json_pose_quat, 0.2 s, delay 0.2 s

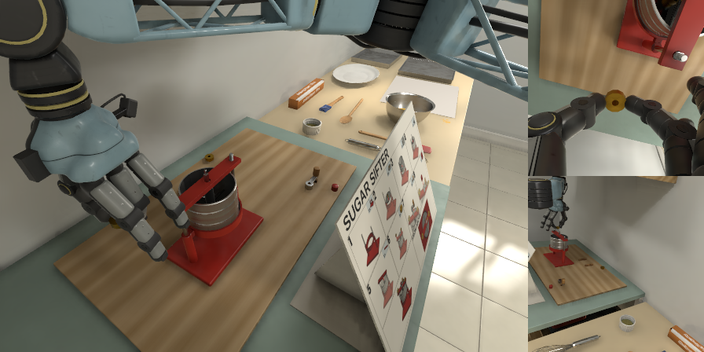R 762 122 200, 1 1 -100, -99 -17 -1, 22, tips 0 -25 175, 30 94 176, 0 21 178, -30 97 175. Camera 432 248 510, 38 -67 -64, -87 -50 1
{"arm": {"position": [0.762, 0.122, 0.200], "rotation": [0.005, -0.764, 0.645, 0.001], "gripper": 0.022, "thumb": [0.000, -0.025, 0.175], "index": [0.030, 0.094, 0.176], "middle": [0.000, 0.021, 0.178], "ring": [-0.030, 0.097, 0.175]}}

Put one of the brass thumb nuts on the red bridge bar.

{"arm": {"position": [0.703, 0.068, 0.229], "rotation": [-0.001, -0.891, 0.455, 0.005], "gripper": 0.008, "thumb": [0.000, -0.014, 0.172], "index": [0.030, 0.094, 0.177], "middle": [0.000, 0.004, 0.171], "ring": [-0.030, 0.095, 0.177]}}
